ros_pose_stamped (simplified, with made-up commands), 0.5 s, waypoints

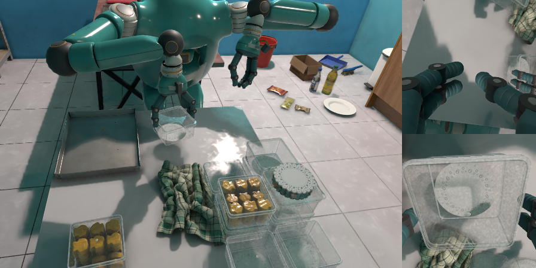R 477 -133 101, 10 2 -99, -24 97 0, 107, tips 0 -63 145, 12 61 147, -12 61 147. L 453 92 192, 36 -30 -89, 17 -91 38, 13, tips 0 16 146, 12 -14 147, -12 -15 147. Camera 1214 -334 642, -73 30 -62, 32 94 7
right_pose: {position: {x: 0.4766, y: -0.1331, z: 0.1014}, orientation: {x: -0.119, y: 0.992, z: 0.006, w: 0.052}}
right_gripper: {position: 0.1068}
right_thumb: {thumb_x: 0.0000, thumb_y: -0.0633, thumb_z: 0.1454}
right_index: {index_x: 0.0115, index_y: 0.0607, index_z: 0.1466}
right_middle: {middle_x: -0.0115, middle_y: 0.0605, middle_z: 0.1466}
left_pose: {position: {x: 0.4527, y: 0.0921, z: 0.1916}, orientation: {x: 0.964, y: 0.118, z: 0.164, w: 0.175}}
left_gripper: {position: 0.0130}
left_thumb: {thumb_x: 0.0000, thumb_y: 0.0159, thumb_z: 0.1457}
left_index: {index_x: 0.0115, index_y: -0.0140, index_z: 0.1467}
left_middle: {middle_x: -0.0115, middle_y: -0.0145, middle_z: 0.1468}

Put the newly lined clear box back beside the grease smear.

right_pose: {position: {x: 0.5769, y: -0.2892, z: 0.1202}, orientation: {x: -0.118, y: 0.992, z: 0.006, w: 0.051}}
right_gripper: {position: 0.0922}
right_thumb: {thumb_x: 0.0000, thumb_y: -0.0321, thumb_z: 0.1468}
right_index: {index_x: 0.0115, index_y: 0.0363, index_z: 0.1484}
right_middle: {middle_x: -0.0115, middle_y: 0.0362, middle_z: 0.1484}
left_pose: {position: {x: 0.4526, y: 0.0917, z: 0.1917}, orientation: {x: 0.964, y: 0.118, z: 0.163, w: 0.175}}
left_gripper: {position: 0.0133}
left_thumb: {thumb_x: 0.0000, thumb_y: 0.0154, thumb_z: 0.1459}
left_index: {index_x: 0.0115, index_y: -0.0141, index_z: 0.1466}
left_middle: {middle_x: -0.0115, middle_y: -0.0151, middle_z: 0.1464}
